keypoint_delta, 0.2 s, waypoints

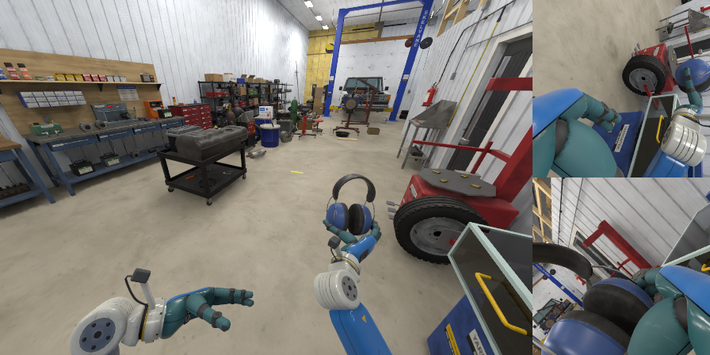R 252 367 422, 0 0 100, 100 0 0, 96, tips 15 -23 117, 21 114 116, 4 113 120. L -57 395 196, 97 -12 -23, -25 -64 -72, 96, tips 15 12 123, 21 -106 124, 4 -106 125. Base. Head 0 27. Camera 1545, 0 46 89, 100 0 0

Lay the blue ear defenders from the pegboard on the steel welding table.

R501500499500499500500499500t500525507i499487503m501482503 L501500499499500501499500501 B540519509
